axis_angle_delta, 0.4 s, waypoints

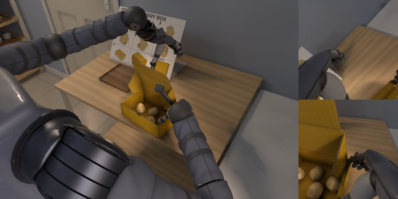R 524 -107 866, 7 54 -84, 99 -16 -2, 86, tips 19 -4 124, 22 96 125, 4 96 125, -12 97 122, -27 97 106. L 618 -32 1026, 0 -5 -100, -95 32 -2, 96, tips 15 19 119, 21 -114 119, 4 -115 121, -12 -116 116, -28 -113 96. Base. Camera -24 -417 1500, 60 45 -66, 56 -82 -5

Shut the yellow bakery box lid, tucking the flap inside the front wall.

right position: -0.2 0.2 -1.3; rotation: -0.95 0.12 -0.30 0.7; gripper: 7.1; thumb: -0.8 0.4 0.1; index: -0.2 -0.1 0.1; middle: 0.0 0.0 0.0; ring: 0.0 0.0 0.0; little: 0.0 -0.1 0.0
left position: -8.1 0.9 -4.4; rotation: 0.14 -0.94 -0.31 1.4; thumb: 0.0 0.2 -0.1; index: 0.0 0.0 0.0; middle: 0.0 0.0 0.0; ring: 0.0 0.0 0.0; little: 0.0 0.0 0.0
